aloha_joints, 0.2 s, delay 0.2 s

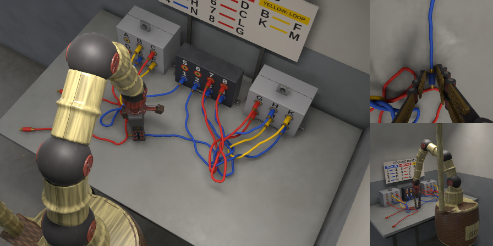R joints -14 22 31 107 0 20 -108, 486 118 27, 0 0 -100, -85 -53 0, 26. Torso joints 261. Base. Camera -112 -385 1450, 44 23 -87, 50 -86 2
[-0.250, 0.380, 0.546, 1.869, 0.008, 0.345, -1.891, 0.20, 0.261, 0.000, 0.000, 0.000]

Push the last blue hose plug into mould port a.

[-0.250, 0.397, 0.556, 1.859, 0.008, 0.325, -1.891, 0.20, 0.261, 0.000, 0.000, 0.000]
